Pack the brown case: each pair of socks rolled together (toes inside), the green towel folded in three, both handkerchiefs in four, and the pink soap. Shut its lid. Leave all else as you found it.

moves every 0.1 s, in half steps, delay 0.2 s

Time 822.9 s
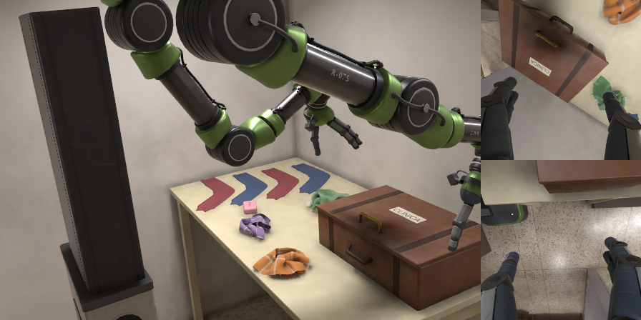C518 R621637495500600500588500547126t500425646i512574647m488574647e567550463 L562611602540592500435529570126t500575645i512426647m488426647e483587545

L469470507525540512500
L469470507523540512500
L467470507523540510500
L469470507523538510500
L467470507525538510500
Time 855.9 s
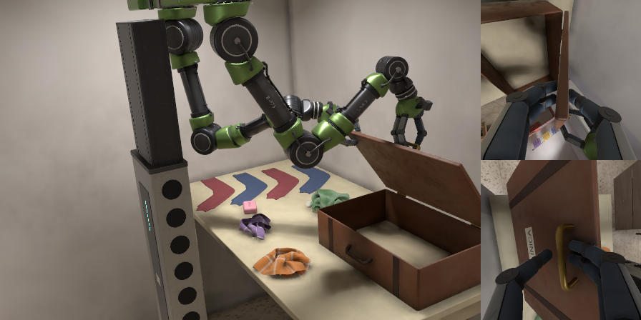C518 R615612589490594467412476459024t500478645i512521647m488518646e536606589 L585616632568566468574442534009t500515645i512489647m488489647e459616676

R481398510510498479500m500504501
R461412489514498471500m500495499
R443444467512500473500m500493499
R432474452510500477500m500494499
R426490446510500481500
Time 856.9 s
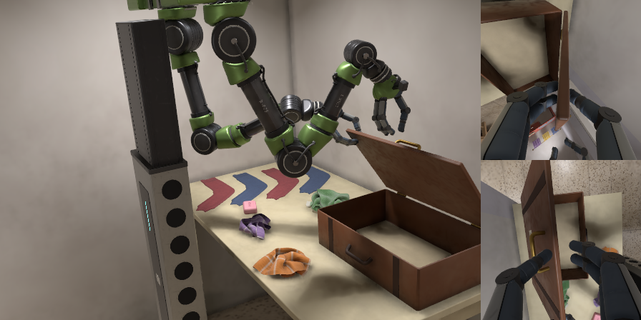C518 R599595579514597479410504457026t500478645i512521647m488522647e522612582 L585615632568566468573441534009t500516645i512489647m488490647e459616676

R446558443498500504500
R448562444498500506500
R450562444498500506500
R448564444498500506500
R448564444498500506500
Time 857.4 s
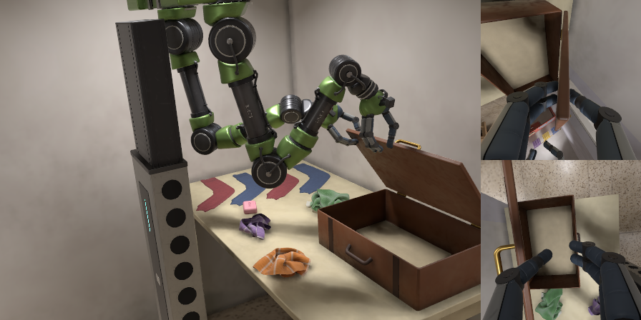C518 R588606567514597479410504457026t500478645i512521647m488522647e505617579 L585615632568566468573441534009t500516645i512489647m488490647e459616676

R456552452
R472532470
R487512487498500502500
hold
hold
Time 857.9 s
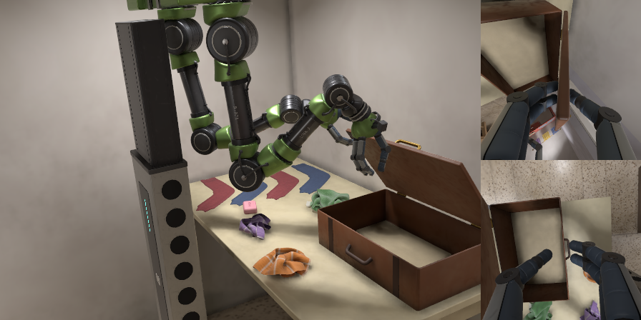C518 R580616557512597478410501457026t500478645i512521647m488522647e494618581 L585615632568566468573441534009t500516645i512489647m488490647e459616676

hold
L506490504498500504500t500490496i500511495m500511495
L515484509493502509500
L531474517489502515500
L542466524486502521500
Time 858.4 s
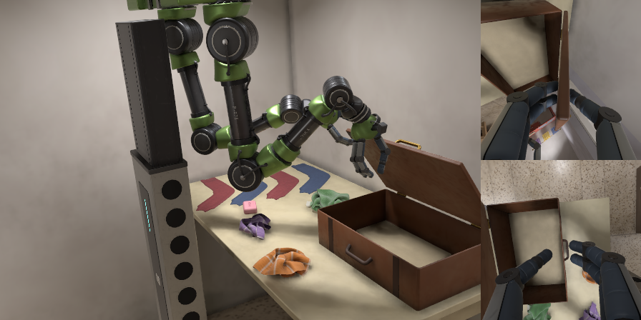C518 R580616557511597477410500457026t500478645i512521647m488522647e494617581 L586615632567567468574442535009t500516645i512490646m488490647e461616675

L554460529484502527500
L564460531484502529500
L567462534481502531500
L569466536481502531500
L571470536481502531500
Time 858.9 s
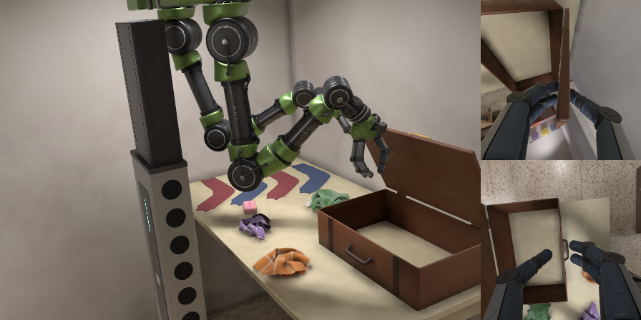C518 R580616557511597477410500457026t500478645i512521647m488522647e494617581 L596609637555573460583459539009t500516645i512490646m488490646e477612673

L573474536481502531500
L569480534481500531500
L566484532482500529500
L560488529484500525500
L554492527486500521500
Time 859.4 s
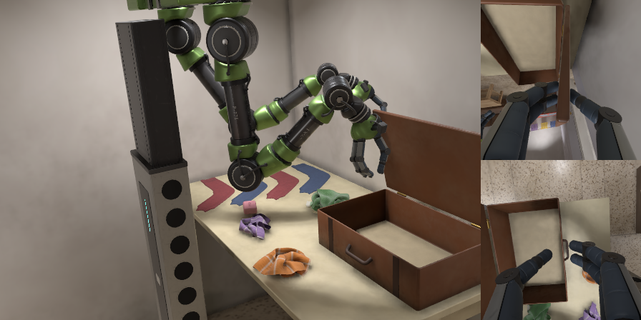C518 R580616557511597477410500457026t500478645i512521647m488522647e494617581 L611604644538577449589484542009t500516645i512490646m488490646e498601675

L546494524488500519500
L541496519489500517500
L539498519491500515500
L535500517491500513500
L523498512493500509500
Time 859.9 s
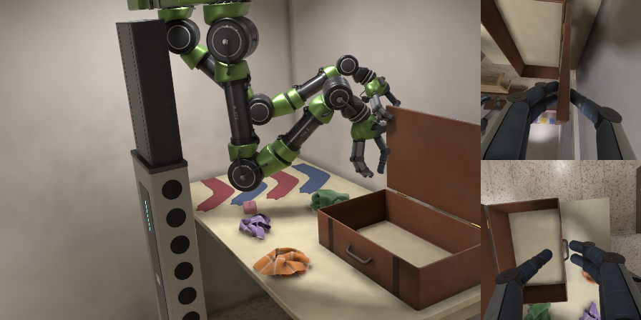C518 R580616557511597477410500457026t500478645i512521647m488522647e494617581 L621604649526577441591502542009t500516645i512490646m488490646e511591679

hold
hold
hold
hold
L502500500498500502500t500494498i500505498m500506497
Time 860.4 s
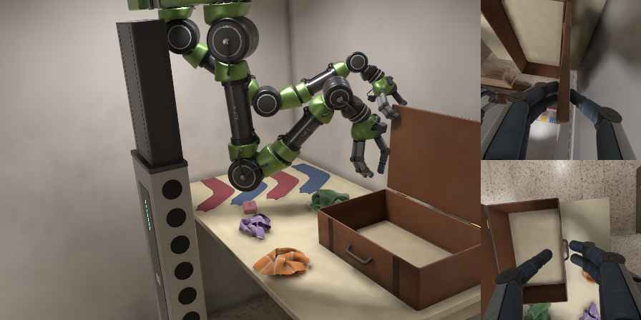C518 R580616557511597477410500457026t500478645i512521647m488522647e494618581 L625604651521576439590508542009t500516645i512490646m488490646e515587680

L506500502t500499500i500501500m500500501
L510500505498500504500t500501500i500499500m500498500
L510500505498500504500t500503500i500497500m500497500
L510502505498500506500t500504500i500496500m500496500
L510502505498500506500t500508500i500490500m500489500
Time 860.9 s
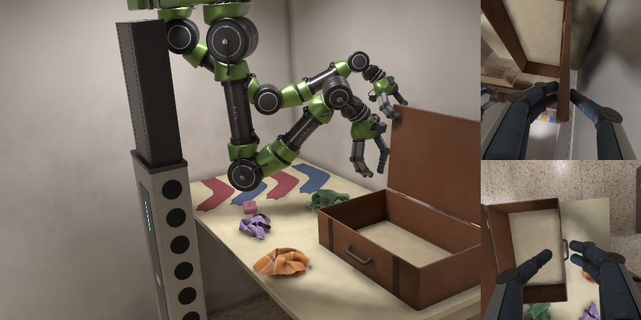C518 R580616557511597477410500457026t500478645i512521647m488522647e494617581 L627604652520576438590511542013t500518645i512488646m488488647e517585680

L507500507t500514500i500483500m500483500
R496498502 L505500506500500504500t500511500
L503500506
L502500504500500502500
hold
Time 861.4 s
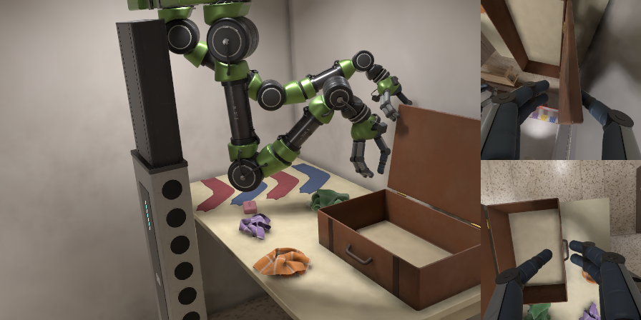C518 R580616557511597477410500457026t500478645i512521647m488522647e494617581 L629604652517576437590514541042t500532646i512473646m488472647e519582681

Li500499501
L498498502
Li500499500
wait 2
L498498502t500509500i500491500m500491500
Lt500517500i500483500m500483500
L500498502t500523500i500477500m500476500
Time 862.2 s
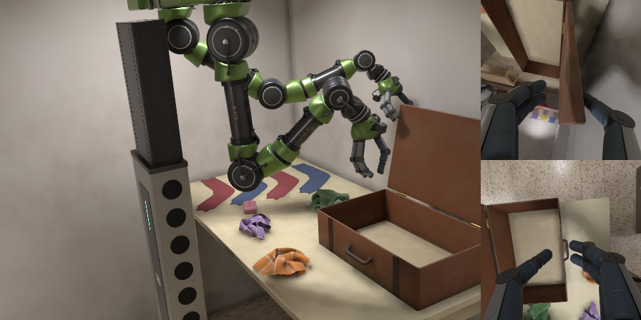C518 R580616557511597477410500457026t500478645i512521647m488522647e494618581 L630605653517576437590515542047t500533646i512469646m488470647e520581681

L500498504t500516500
L502500504
hold
L502500502
L500498502
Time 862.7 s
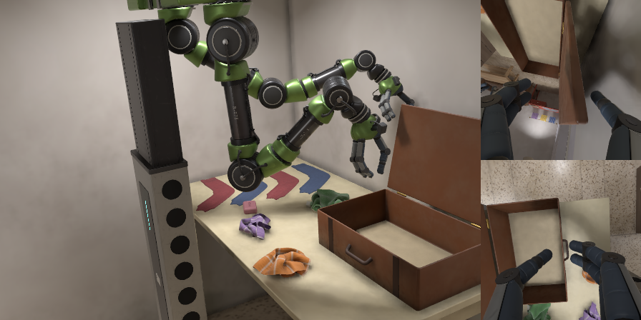C518 R580616557511597477410500457026t500478645i512521647m488522647e494617581 L630605653517576437590515542094t500556646i512446647m488445647e521580681

L500498502
L500498504
L500498504
L502498504
hold
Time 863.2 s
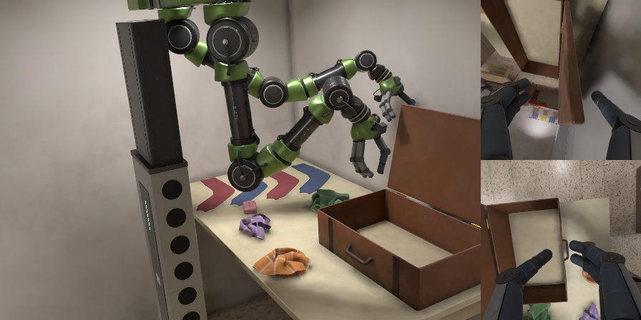C518 R580616557511597477410500457026t500478645i512521647m488522647e494617581 L631605653517576437590515541095t500557646i512445647m488445647e521580681

hold
hold
hold
L479488532
L460480565
L446472592
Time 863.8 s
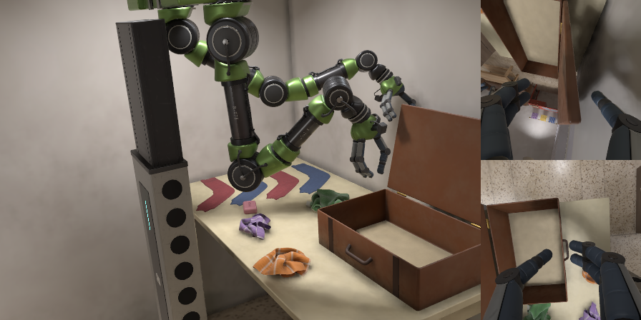C518 R580616557511597477410500457026t500478645i512521647m488522647e494617581 L632605654517576437590515541095t500557646i512445647m488445647e521579682

L442470596
L456476571498500502500
hold
hold
L496498502500500500500
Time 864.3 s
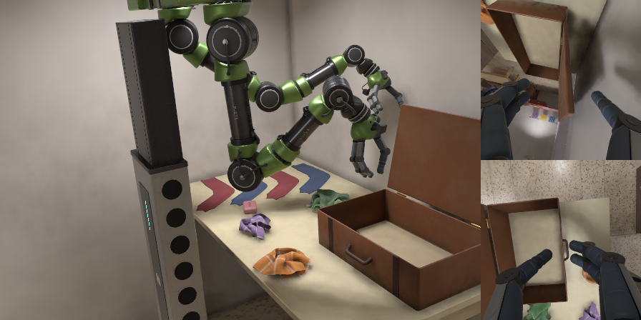C518 R580616557511597477410500457026t500478645i512521647m488522647e494617581 L623600669517575437590515542095t500557646i512445647m488445647e516585689

hold
hold
hold
hold
hold
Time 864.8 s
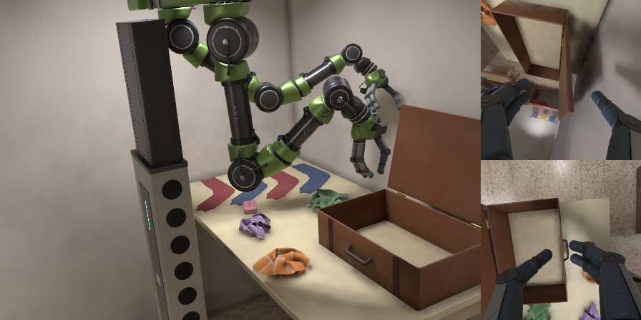C518 R580617557511597477410500457026t500478645i512521647m488522647e494617581 L622600670517575436590515542095t500557646i512445647m488445647e516585689

L498500502
hold
hold
hold
R508500527500490498500t500495500i500504500m500504500 L485510517504492504500t500497500i500504500m500503500
R518500552500480498500t500490500i500510500m500509500 L471524532507484511500t500489500i500512500m500511500
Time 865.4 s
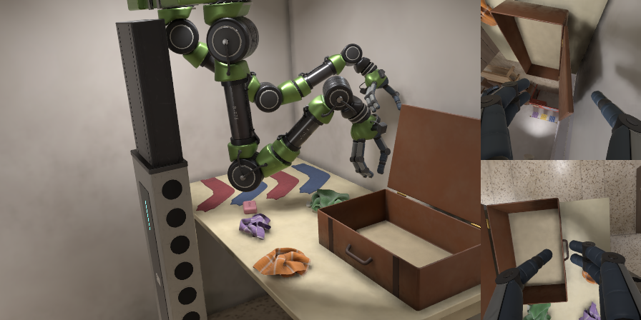C518 R580616557511597477410500457026t500478645i512521647m488522647e494617581 L622600670517575436590515542095t500557646i512445647m488445647e516585689

R526502572500470498500i500509500 L462534545511478513500i500512500m500511500
R527500581500468500500 L458536549511474515500t500489500i500512500m500511500
R525502584500466500500 L456536551511474515500t500489500i500512500m500511500
R523502586500466500500 L454534550511472515500t500489500i500512500m500512500
R519502588502466498500 L454532550511472513500t500489500i500505500m500511500
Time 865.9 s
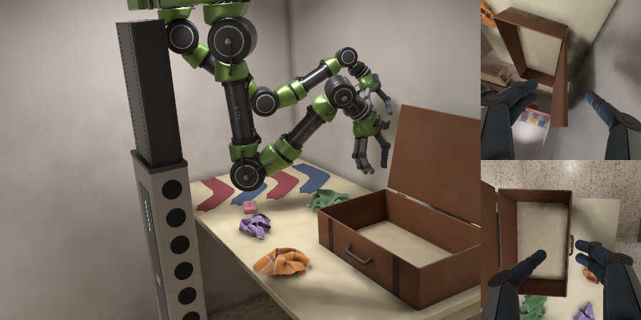C518 R585617570515597479419500442045t500468646i512530647m488530647e496617581 L616606678519580444581519555066t500543646i512461647m488459647e511590690

R515500590502466498500 L452530550511470513500t500495500i500505500m500505500
R511500589502466498500 L452528550511470513500i500502500
R509500591502466498500 L450526550511468513500t500494498i500507499m500505499
R506500593502466500500 L450524552511468511500t500497499i500501500m500503499
R502502593502466500500 L448522552509466509500t500493498i500504499m500506499
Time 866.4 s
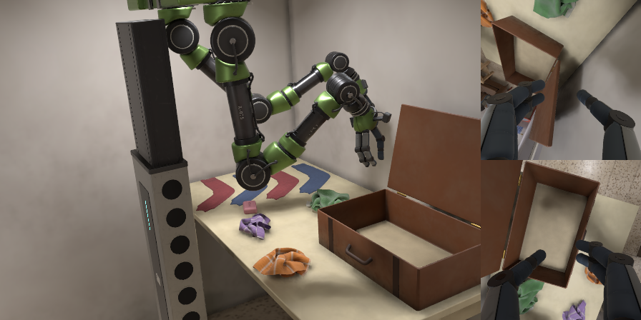C518 R589617586520597483433501426045t500468646i512531647m488531647e498617581 L608612687522586453568522570048t500533646i512468647m488468647e506595690

R498502592502466500500 L446520552509466509500t500501500i500499500m500499500
R494502594502466498500 L446518550509466509500t500502501
R490500594502466498500 L444516550511464509500
R486500593502466498500 L444516548511464507500
R484500593502466498500 L442514547509464507500
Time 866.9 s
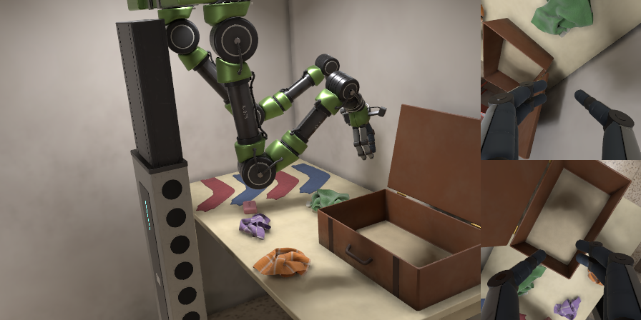C518 R589618607524597489455501411045t500468646i512531647m488531647e501617583 L596617699526590466545520587044t500531645i512470646m488470646e497602690

R480500595502466498500 L440512547509464507500
R476500594502466500500 L438508549510462505500
R472500594502466500500 L438508549510460505500
R468500594502466500500 L436506547510460503500
R464500591502466498500 L434502545512460503500
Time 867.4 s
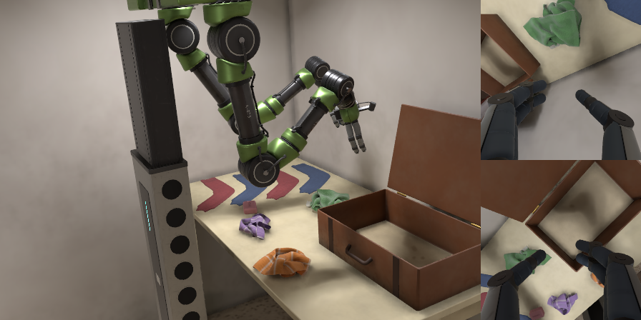C518 R585618626526596496477502403045t500468646i512531647m488531647e503617586 L585620709530593480520515597044t500531646i512470646m488470646e489606690

R460500591502466498500 L432500545512460501500
R457500589502466498500 L432498545512460501500
R453500588504466500500 L430498542510460499500
R449500588504466500500 L430496540510460499500
R447498586504466500500 L428494540512460499500
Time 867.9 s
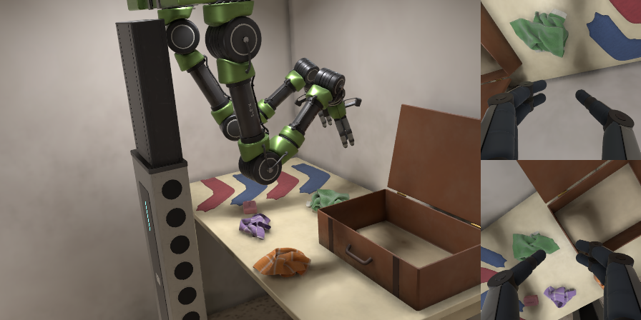C518 R578619643527596502499503400045t500468646i512531647m488531647e503617588 L573621718533594494494508600044t500531646i512470646m488470646e483609689

R443498584502466500500 L426492540512458497500
R439498581502466500500 L425490538512458497500
R440500575502468500500 L425490534512460497500
R453500554502476500500 L446492524508472497500
hold
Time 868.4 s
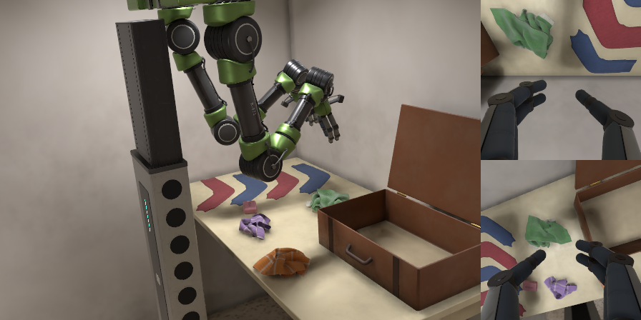C518 R566619663525596511525504403045t500468646i512531647m488531647e504616592 L557619727534593513463500593044t500531646i512470646m488470646e473613688

L488498503502494500500
L496498500
hold
hold
hold
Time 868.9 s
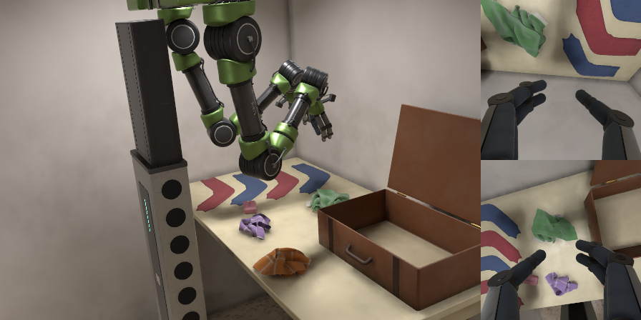C518 R563619666524596513530505405045t500468646i512531647m488531647e504616593 L553619729533593517457498590044t500531646i512470646m488470646e471614687

hold
L498500496
L500500496
hold
hold
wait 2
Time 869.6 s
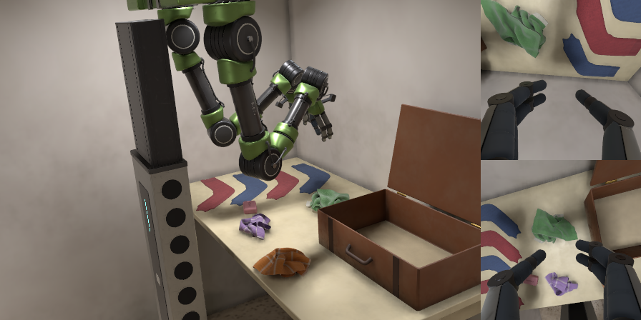C518 R563619666524596513530505405045t500468646i512531647m488531647e504616593 L553619729533593517457498590044t500531646i512470646m488470646e471614687

B501503500
B502511500
B504523500
B506535500
B508545500
B509553500
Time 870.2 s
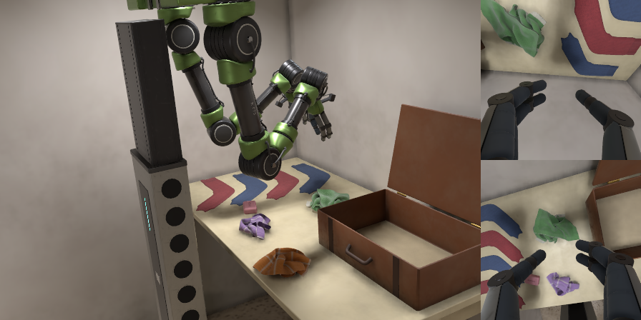C518 R562619671524596513530506405045t500468646i512531647m488531647e502616602 L552618733533593518457498590044t500531646i512470646m488470646e469614696

R496498506 B510558501
B511561501
B511561500
B510559500
B509555500
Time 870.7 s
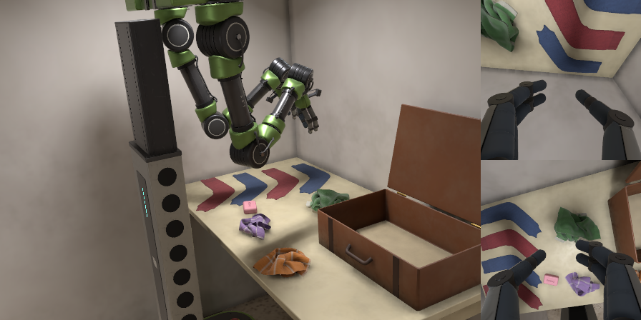C518 R554619699524596513530505405045t500468646i512531647m488531647e496616626 L544619762533593517457498590044t500531646i512470646m488470646e463614720

B508548500
B507539500
B505528501
B503516500
hold
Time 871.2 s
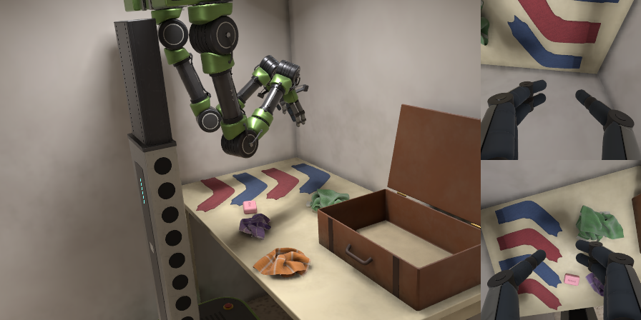C518 R546619729525596512530505405045t500468646i512531647m488531647e487616655 L536619791533593517457499590044t500531646i512470646m488470646e454614749

hold
hold
hold
L496500506
hold
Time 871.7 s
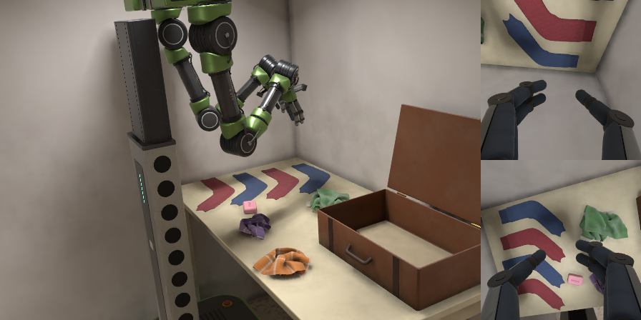C518 R546619729524596513530505405045t500468646i512531647m488531647e487616656 L536619791533593518457498590044t500531646i512470646m488470646e454614750

hold
hold
hold
hold
R498506498e502506502 L498504498e502506500
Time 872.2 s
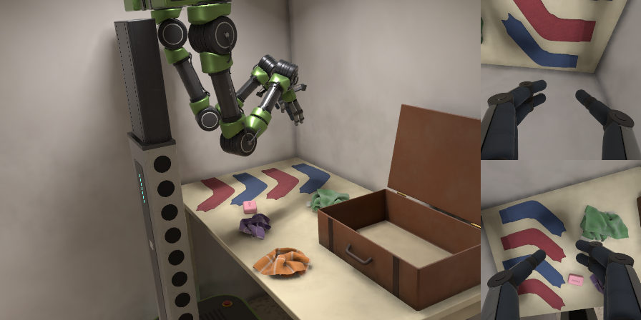C518 R546619730524596513530505405045t500468646i512531647m488531647e487616657 L536619793533593517457499590044t500531646i512470646m488470646e454614751

R498518500e502520502 L498518500e502520500
R498536500e502538500 L498538500e502536500
R498554500e498550498 L498554500e498550500
R498564500e496556496 L498564500e496556500
R498566498e496556496 L498564498e496556500
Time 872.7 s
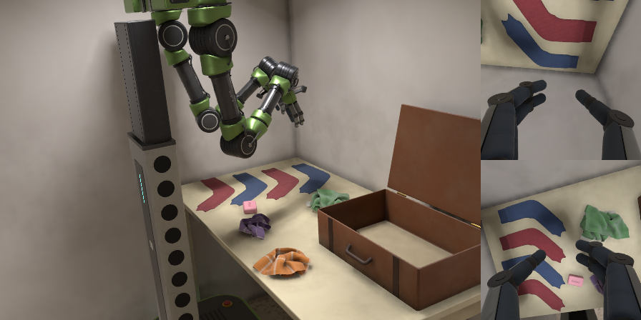C518 R546622730524596513530505405045t500468646i512531647m488531647e487621657 L536623792533593517457498590044t500531646i512470646m488470646e454618751

R498558498e498556498 L498558498e498556500
R498554498e500554500 L498554498e502554500
R498552500e502554502 L498552500e502554500
R498552500e502554502 L498552500e502554500
R498550500e504554502 L498550500e504554500
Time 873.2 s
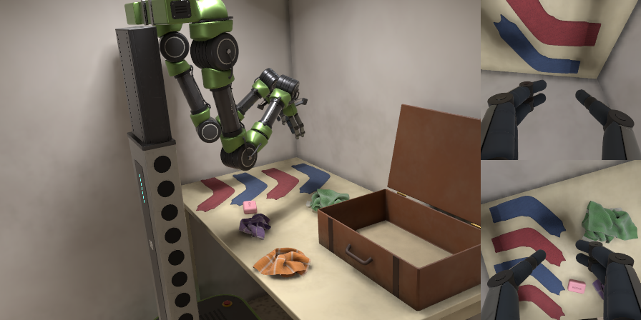C518 R546635730524596513530505405045t500468646i512531647m488531647e486632656 L536635792533593517457498590044t500531646i512470646m488470646e453630750

R498540498e507552507 L498540500e510552503
hold
hold
hold
hold
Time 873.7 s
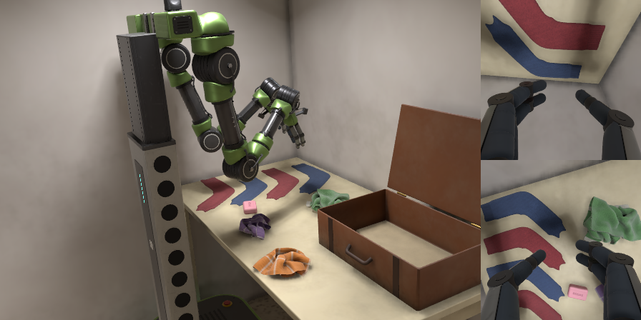C518 R546643730524596513530505405045t500468646i512531647m488531647e487641657 L536644792533593517457498590044t500531646i512470646m488470646e454639751

R505524510496488498500t500504500i500496500m500496500 L511526515498500506500t500496500i500503500m500504500
R512548521494474498500t500505500i500495500m500495500 L525550534493498511500t500497499i500501500m500501500
R518566530490464495500t500505500i500495500m500495500 L538570549491498515500t500493498i500505499m500505499
R521572532490460495500t500505500i500495500m500495500 L542578556491496515500t500499500i500500501m500501500
R519574532490460495500t500506499i500496499m500496499 L542578556491498515500t500495500i500503500m500504500
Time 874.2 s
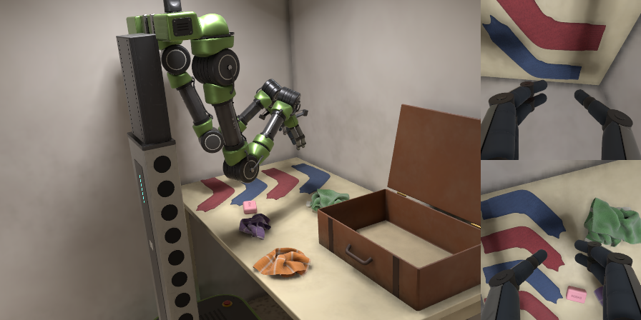C518 R546646731525596513535503407040t500471646i512528647m488528647e488641657 L537647794531594516457498590040t500529645i512472646m488472646e456638752

R520574530490460495500t500502500i500498500m500498500 L540578555491498515500t500501501i500501501m500501501
R518572530490460495500t500506498i500495499m500495499 L540576555491498515500t500497500i500504500m500503500
R520572530491460493500t500499500i500500501m500500501 L540578555493498517500t500502500i500500501m500499500
R519572532491460493500 L540578555493498517500t500502500i500499500m500499500
R519574532490460495500t500497501 L540578553493498515500i500499500
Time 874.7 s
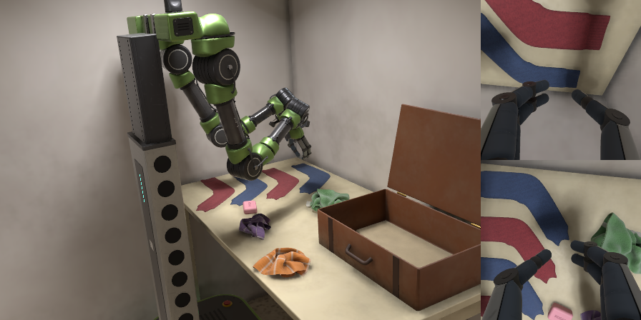C518 R551663738524596512562494422026t500479644i512522646m488521646e492639662 L547665807518598509455500589033t500525645i512475647m488475646e467633759

R516572523490466505500m500501500 L534572545493498513500
R515570515487474513500 L527566534493498511500
R511568507486480521500 L524560526493500511500
R510570505486484523500 L522558522495500510500
R510570503486484525500 L522558522495500510500
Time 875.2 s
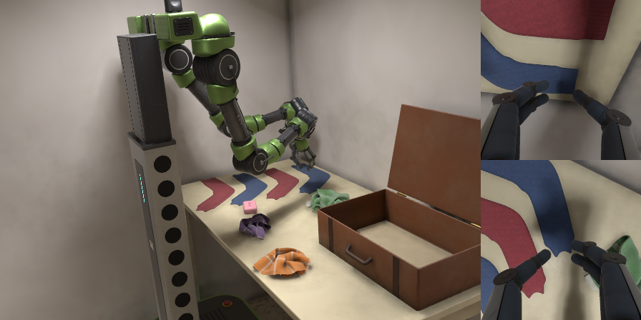C518 R555678744519598510579490440030t500476645i512523647m488523647e499636668 L554680817507600504454500589036t500527645i512474647m488474646e479625766

R510566503486484523500 L520556520495500510500
R506554502488488519500 L513548515
R502540500493494511500 L505536506
R500530498495498508500 L498530500
R498524498498500506500 L496522498
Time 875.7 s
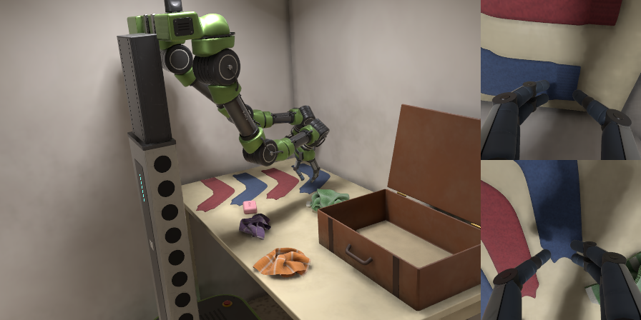C518 R557691745504600502586498449030t500476645i512523647m488523647e506632675 L558691821500600500454500589036t500527645i512474647m488474646e488616771

R498516498 L496516498
R498510498 L498508498
hold
hold
hold
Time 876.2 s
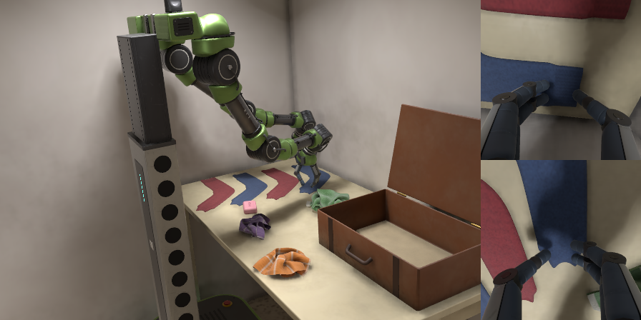C518 R557696745500600500586500449030t500476645i512523647m488523647e509630677 L558696821500600500454500589036t500527645i512474647m488474646e491613772

hold
hold
R498506498 L498504498
R500512500 L498510498
hold
hold
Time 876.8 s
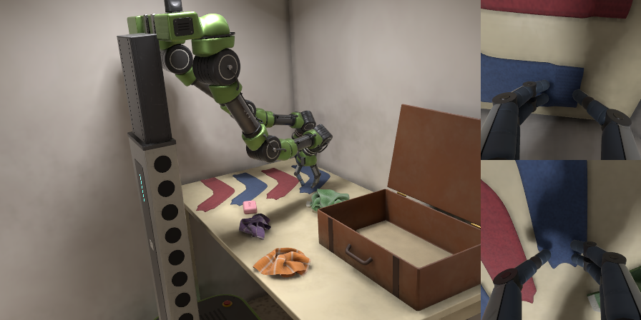C518 R557697745500600500586500449030t500476645i512523647m488523647e509630677 L558697821500600500454500589036t500527645i512474647m488474646e491613772

R498500498 L496500498
hold
hold
hold
hold
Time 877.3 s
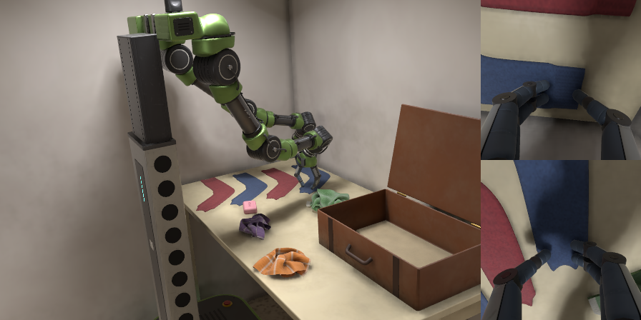C518 R557698745500600500586500449030t500476645i512523647m488523647e509630677 L558698821500600500454500589036t500527645i512474647m488474646e491612772

R500502500 L498502498
R500506500 L498504498
hold
R498504498
R498500498
hold
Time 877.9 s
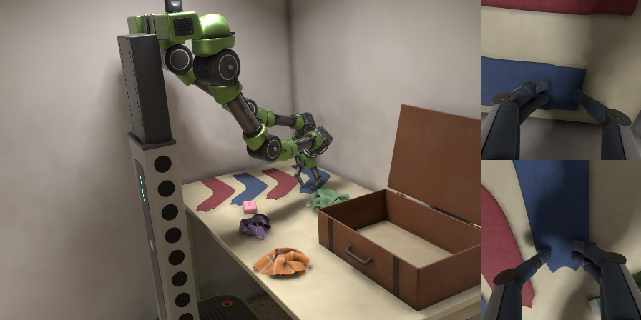C518 R557699745500600500586500449030t500476645i512523647m488523647e510630677 L558699821500600500454500589036t500527645i512474647m488474646e492612773

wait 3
R498500498 L496500500
R498504498 L496504500
hold
L498500498
hold
